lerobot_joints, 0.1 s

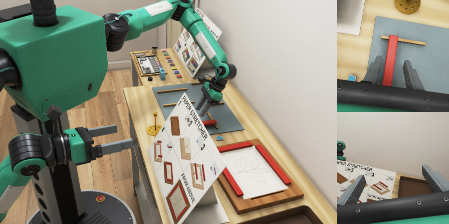R joints 28 28 -3 127 -94 65 -38, 532 -134 438, 41 91 -7, 88 -37 31, 110. L joints 62 94 -93 107 -70 73 -122, 323 504 97, -27 -39 -88, -82 58 -1, 42. Torso joints 703. Base. Camera 1054 -566 968, -54 63 -56, 75 66 2
{"right_j1.pos": 27.6, "right_j2.pos": 27.9, "right_j3.pos": -3.2, "right_j4.pos": 126.6, "right_j5.pos": -93.9, "right_j6.pos": 64.8, "right_j7.pos": -37.7, "right_grip.pos": 100, "left_j1.pos": 62.3, "left_j2.pos": 94.0, "left_j3.pos": -92.7, "left_j4.pos": 107.2, "left_j5.pos": -69.8, "left_j6.pos": 72.8, "left_j7.pos": -121.6, "left_grip.pos": 38, "t1.pos": 702.6, "forward.pos": 0.0, "left.pos": 0.0, "turn_left.pos": 0.0}

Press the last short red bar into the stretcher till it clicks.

{"right_j1.pos": 27.6, "right_j2.pos": 27.9, "right_j3.pos": -3.2, "right_j4.pos": 126.6, "right_j5.pos": -93.9, "right_j6.pos": 64.8, "right_j7.pos": -37.8, "right_grip.pos": 100, "left_j1.pos": 59.4, "left_j2.pos": 91.8, "left_j3.pos": -94.8, "left_j4.pos": 105.9, "left_j5.pos": -70.7, "left_j6.pos": 67.2, "left_j7.pos": -122.2, "left_grip.pos": 38, "t1.pos": 702.6, "forward.pos": 0.0, "left.pos": 0.0, "turn_left.pos": 0.0}
